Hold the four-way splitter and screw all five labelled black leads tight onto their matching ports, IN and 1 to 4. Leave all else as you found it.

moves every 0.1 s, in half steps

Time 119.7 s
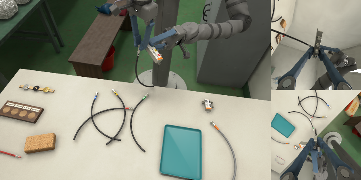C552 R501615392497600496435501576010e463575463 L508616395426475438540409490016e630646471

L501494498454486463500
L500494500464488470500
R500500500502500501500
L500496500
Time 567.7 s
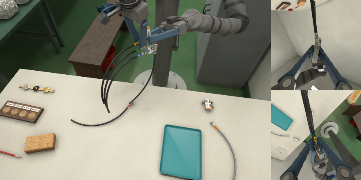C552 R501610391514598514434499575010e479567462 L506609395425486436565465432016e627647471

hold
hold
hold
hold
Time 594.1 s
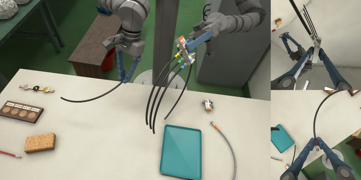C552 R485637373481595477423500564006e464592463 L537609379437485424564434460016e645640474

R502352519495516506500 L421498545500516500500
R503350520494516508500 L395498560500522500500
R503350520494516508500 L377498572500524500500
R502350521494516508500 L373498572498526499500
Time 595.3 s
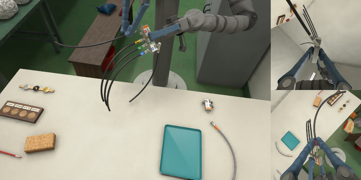C552 R490599388469592474436501577006e458567465 L508609396422485439554434448016e633640467

L500500500
hold
hold
hold
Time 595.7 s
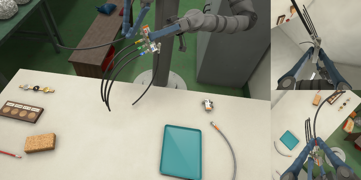C552 R490601389470592474436500577006e458568466 L508609396422485439554434448016e633640467

hold
hold
hold
hold
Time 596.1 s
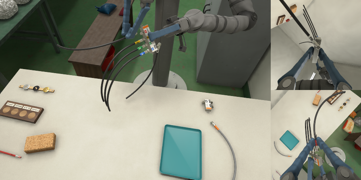C552 R490601389470592474436500577006e458568466 L508609396422485439554434448016e633640467

hold
hold
hold
hold
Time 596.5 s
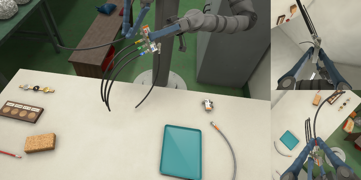C552 R490601389470592474436500577006e458568466 L508609396422485439554434448016e633640467

hold
hold
hold
hold
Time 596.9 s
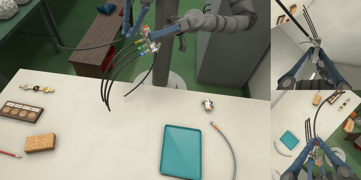C552 R490601389470592474436500577006e458568466 L508609396422485439554434448016e633640467

hold
hold
hold
hold
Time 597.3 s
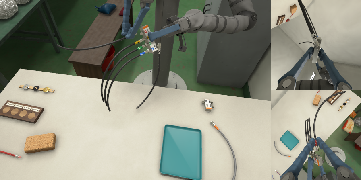C552 R490601389470592474436500577006e458568466 L508609396422485439554434448016e633640467

hold
hold
hold
hold
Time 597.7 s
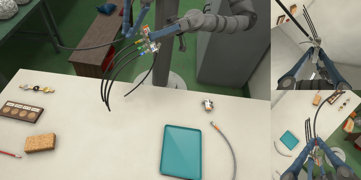C552 R490601389470592474436500577006e458568466 L508609396422485439554434448016e633640467

hold
hold
hold
hold
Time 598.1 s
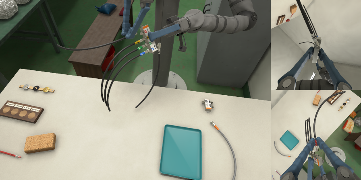C552 R490601389470592474436500577006e458568466 L508609396422485439554434448016e633640467

hold
hold
hold
hold
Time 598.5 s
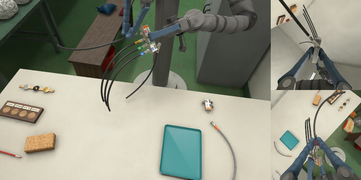C552 R490601389470592474436500577006e458568466 L508609396422485439554434448016e633640467

hold
hold
hold
hold
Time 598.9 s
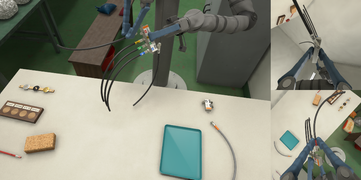C552 R490601389470592474436500577006e458568466 L508609396422485439554434448016e633640467

hold
hold
hold
hold
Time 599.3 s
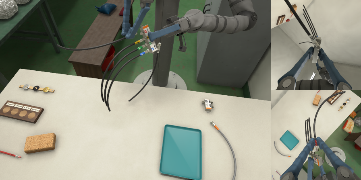C552 R490601389470592474436500577006e458568466 L508609396422485439554434448016e633640467

hold
hold
hold
hold
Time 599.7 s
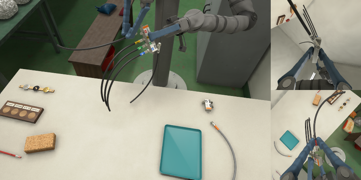C552 R490601389470592474436500577006e458568466 L508609396422485439554434448016e633640467

hold
hold
hold
hold
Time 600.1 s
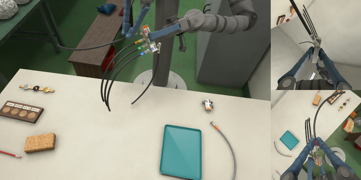C552 R490601389470592474436500577006e458568466 L508609396422485439554434448016e633640467

hold
hold
hold
hold
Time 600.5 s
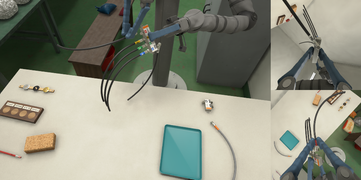C552 R490601389470592474436500577006e458568466 L508609396422485439554434448016e633640467

hold
R508506497
R515512497
R519514498
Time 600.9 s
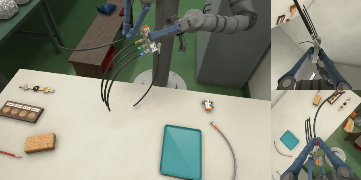C552 R491602389470592474436500577006e459568465 L508609396422485439554434448016e633640467

R515510501
hold
R504502502
hold
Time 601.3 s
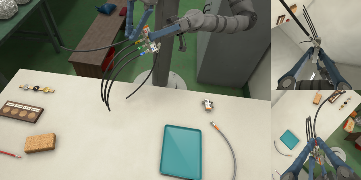C552 R493603389470592474436500577006e459568465 L508609396422485439554434448016e633640467

hold
hold
hold
hold
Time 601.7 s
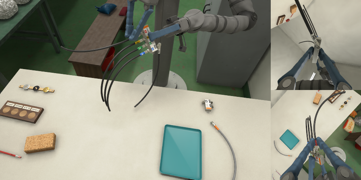C552 R493603389470592474436500577006e459568465 L508609396422485439554434448016e633640467

hold
hold
hold
hold
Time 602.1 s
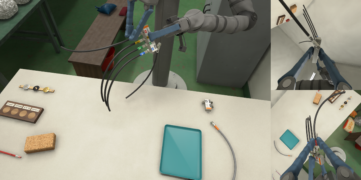C552 R493603389470592474436500577006e459568465 L508609396422485439554434448016e633640467

hold
hold
hold
hold
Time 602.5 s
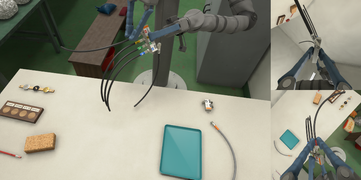C552 R493603389470592474436500577006e459568465 L508609396422485439554434448016e633640467

R501498503
hold
R503498504
R504498505
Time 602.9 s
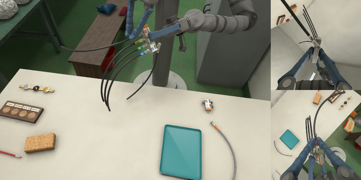C552 R493603389470592474436500577006e459568465 L508609396422485439554434448016e633640467

R506500505
R506500505
R506500505
R508500506
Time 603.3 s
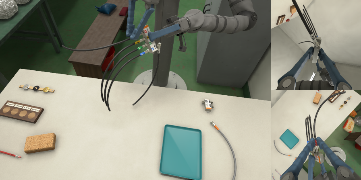C552 R494603390470592474436500577006e459568465 L508609396422485439554434448016e633640467

hold
hold
R504500502
hold
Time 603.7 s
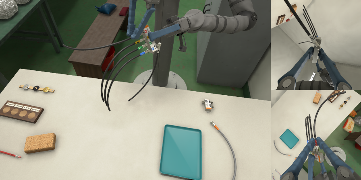C552 R494603390470592474436500577006e459568465 L508609396422485439554434448016e633640467

hold
hold
hold
hold
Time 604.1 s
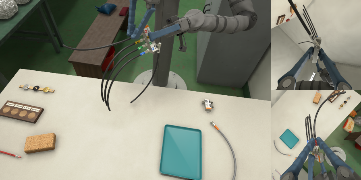C552 R495603390470592474436500577006e459568465 L508609396422485439554434448016e633640467

hold
hold
hold
hold
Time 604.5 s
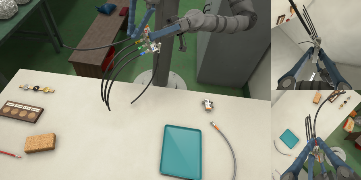C552 R495603390470592474436500577006e459568465 L508609396422485439554434448016e633640467

hold
hold
R504500502
hold
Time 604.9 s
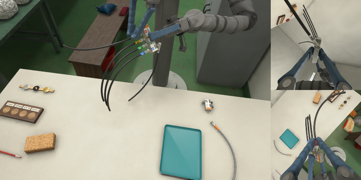C552 R495603390470592474436500577006e459568465 L508609396422485439554434448016e633640467

R504500505
hold
hold
R505500503
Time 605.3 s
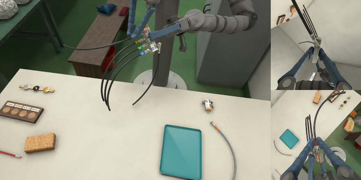C552 R495603391469592474436500577006e459568465 L508609396422485439554434448016e633641468

hold
hold
hold
hold
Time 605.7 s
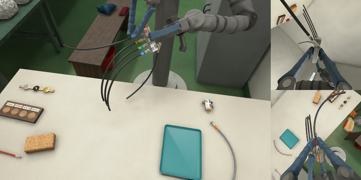C552 R495603391469592474436500577006e459568465 L508609396422485439554434448016e633640468

hold
hold
hold
hold
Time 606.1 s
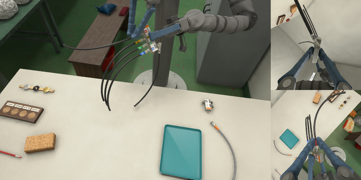C552 R495603391469592474436500577006e459568465 L508609396422485439554434448016e633640468

hold
hold
hold
hold
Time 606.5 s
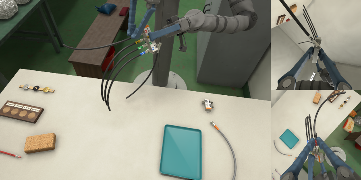C552 R495603391469592474436500577006e459568465 L508609396422485439554434448016e633640468

hold
R505500503501500498515
hold
hold
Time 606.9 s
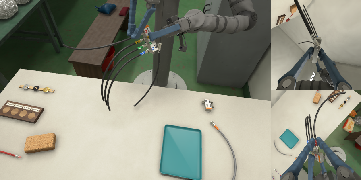C552 R495603391469592474436500577006e459567465 L508609396422485439554434448016e633640468

hold
hold
hold
hold
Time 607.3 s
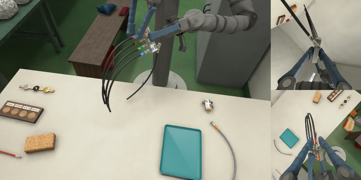C552 R495603391470592474436501577021e459567465 L508609396422485439554434448016e633640467

hold
hold
R503502504508500493500
R508506506519498481500
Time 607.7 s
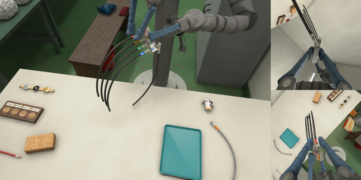C552 R495603391470592475436500577021e459567465 L508609396422485439554434448016e633640467

R514508512530498468500 L496502503519504519500
R518510514536498460500 L491506509550508546500
R519512516538498457500 L485508515582512572500
R520510517539500455500 L484508519601514588500
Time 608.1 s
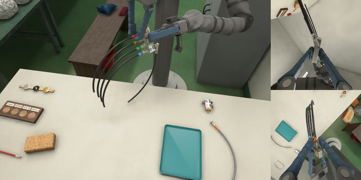C552 R498604393488599491435499576021e462567464 L506609397423484438561455435016e629646471

R518508514531500462500 L483502520609514594500
R512504508520500474500 L482498522611516598500e402582580
L483494520611516598500e395572581
L485488521611516598500e387562583
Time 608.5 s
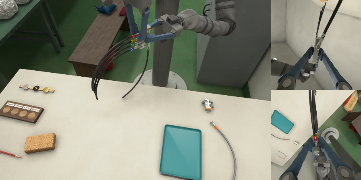C552 R500605395504600505435499576021e465567464 L504610400426484435559529425016e615658482

L489488517592512579500e400548572
L492490512559508551500e430530549
L497496505529504526500
hold
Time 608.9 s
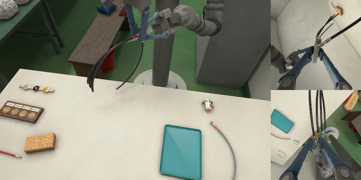C552 R500605395505600505435499576021e465567464 L502609402428486432539573444016e603664491

L499496502
hold
hold
hold
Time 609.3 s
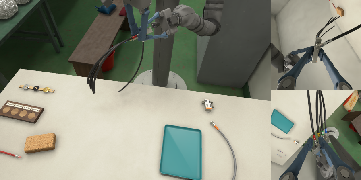C552 R500605395505600505435499576021e465567464 L502608402428486432537575445016e602664491

hold
R500502500
hold
R500502500500500500486
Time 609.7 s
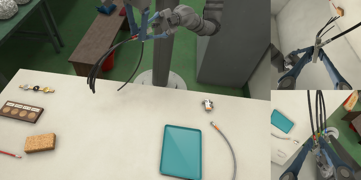C552 R500605395504600505435499576021e465567464 L502608402428486432537574445016e602664491

hold
hold
hold
hold
